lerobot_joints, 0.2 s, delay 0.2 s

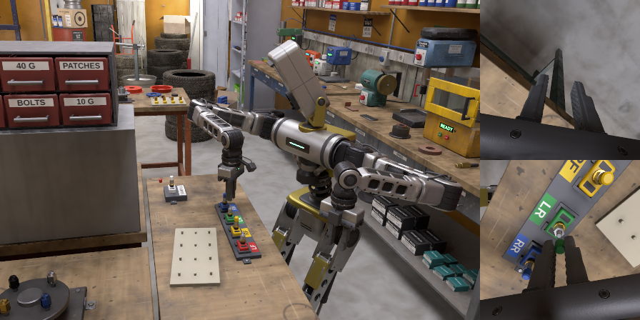R joints 106 26 -97 110 -76 85 -33, 369 -51 112, 0 0 -100, 90 44 0, 13. L joints 98 90 -84 125 -82 101 -136, 310 371 122, 0 0 -100, -15 99 0, 29. Torso joints 393. Base. Camera 1166 985 757, -58 -73 -36, -79 61 4
{"right_j1.pos": 106.2, "right_j2.pos": 25.6, "right_j3.pos": -97.2, "right_j4.pos": 110.4, "right_j5.pos": -76.3, "right_j6.pos": 85.1, "right_j7.pos": -33.0, "right_grip.pos": 11, "left_j1.pos": 97.6, "left_j2.pos": 90.0, "left_j3.pos": -83.8, "left_j4.pos": 124.9, "left_j5.pos": -81.9, "left_j6.pos": 101.2, "left_j7.pos": -135.5, "left_grip.pos": 26, "t1.pos": 392.9, "forward.pos": 0.0, "left.pos": 0.0, "turn_left.pos": 0.0}

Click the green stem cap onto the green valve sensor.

{"right_j1.pos": 105.1, "right_j2.pos": 25.6, "right_j3.pos": -98.0, "right_j4.pos": 111.1, "right_j5.pos": -77.7, "right_j6.pos": 84.1, "right_j7.pos": -32.3, "right_grip.pos": 0, "left_j1.pos": 97.6, "left_j2.pos": 90.1, "left_j3.pos": -83.8, "left_j4.pos": 124.9, "left_j5.pos": -81.9, "left_j6.pos": 101.2, "left_j7.pos": -135.5, "left_grip.pos": 26, "t1.pos": 392.9, "forward.pos": 0.0, "left.pos": 0.0, "turn_left.pos": 0.0}
